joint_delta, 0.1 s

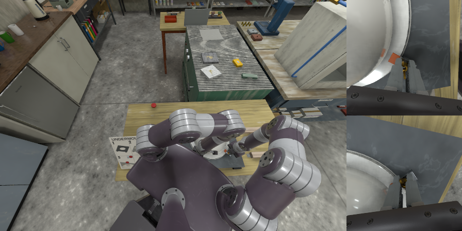R joints 2 51 40 88 -78 0 -72, 384 -201 79, 1 0 -100, -53 -85 0, 13. L joints -48 53 37 102 1 -11 149, 238 -11 79, 0 0 -100, -98 -20 0, 13. Torso joints 925. Base. Head 34 60. Camera -3 34 947, 41 28 -87, 56 -83 0

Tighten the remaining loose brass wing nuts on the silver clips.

R500512478515649498646487 L504501501499499499207487 B500500500 E500500
